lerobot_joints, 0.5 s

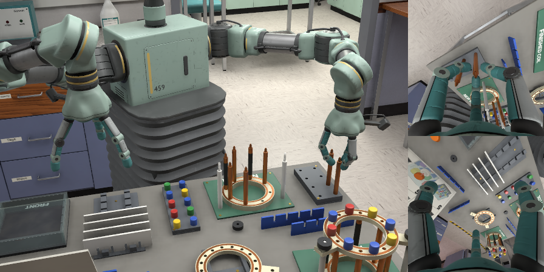R joints 119 60 -95 100 -124 137 80, 443 -362 272, 0 0 -100, 0 100 0, 142, tips 0 -82 147, 71 41 147, -71 41 147. L joints 94 33 -89 77 -126 115 -13, 588 220 120, 0 0 -100, 95 -31 0, 22, tips 0 19 146, 16 -10 146, -17 -10 147. Torso joints 293. Base. Camera 1258 -588 730, -76 46 -47, 53 85 -3
{"right_j1.pos": 119.2, "right_j2.pos": 59.7, "right_j3.pos": -94.7, "right_j4.pos": 99.7, "right_j5.pos": -123.6, "right_j6.pos": 137.2, "right_j7.pos": 80.3, "right_grip.pos": 100, "right_thumb_x.pos": 0.0, "right_thumb_y.pos": -81.8, "right_thumb_z.pos": 146.7, "right_index_x.pos": 70.7, "right_index_y.pos": 40.8, "right_index_z.pos": 146.7, "right_middle_x.pos": -70.7, "right_middle_y.pos": 40.8, "right_middle_z.pos": 146.7, "left_j1.pos": 93.7, "left_j2.pos": 33.2, "left_j3.pos": -88.6, "left_j4.pos": 76.8, "left_j5.pos": -125.9, "left_j6.pos": 114.7, "left_j7.pos": -12.6, "left_grip.pos": 15, "left_thumb_x.pos": 0.0, "left_thumb_y.pos": 18.6, "left_thumb_z.pos": 146.3, "left_index_x.pos": 16.2, "left_index_y.pos": -9.6, "left_index_z.pos": 146.2, "left_middle_x.pos": -16.7, "left_middle_y.pos": -9.7, "left_middle_z.pos": 146.6, "t1.pos": 292.8, "forward.pos": 0.0, "left.pos": 0.0, "turn_left.pos": 0.0}

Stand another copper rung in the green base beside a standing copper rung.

{"right_j1.pos": 119.2, "right_j2.pos": 59.7, "right_j3.pos": -94.7, "right_j4.pos": 99.7, "right_j5.pos": -123.6, "right_j6.pos": 137.2, "right_j7.pos": 80.3, "right_grip.pos": 100, "right_thumb_x.pos": 0.0, "right_thumb_y.pos": -81.8, "right_thumb_z.pos": 146.7, "right_index_x.pos": 70.7, "right_index_y.pos": 40.8, "right_index_z.pos": 146.8, "right_middle_x.pos": -70.7, "right_middle_y.pos": 40.8, "right_middle_z.pos": 146.8, "left_j1.pos": 93.1, "left_j2.pos": 33.4, "left_j3.pos": -88.4, "left_j4.pos": 77.4, "left_j5.pos": -126.2, "left_j6.pos": 114.3, "left_j7.pos": -10.9, "left_grip.pos": 10, "left_thumb_x.pos": 0.0, "left_thumb_y.pos": 14.6, "left_thumb_z.pos": 146.3, "left_index_x.pos": 13.2, "left_index_y.pos": -7.6, "left_index_z.pos": 146.2, "left_middle_x.pos": -12.7, "left_middle_y.pos": -7.7, "left_middle_z.pos": 146.6, "t1.pos": 292.8, "forward.pos": -0.1, "left.pos": 0.0, "turn_left.pos": 0.0}
